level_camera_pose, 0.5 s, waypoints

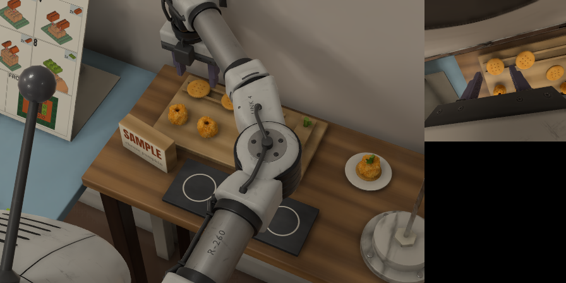R -56 995 933, 4 100 7, 89 0 -45, 60. Camera 1840, -2 79 61, 100 3 0
R486749483504600507589500455060

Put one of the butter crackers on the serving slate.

R486756483503600508589501455050
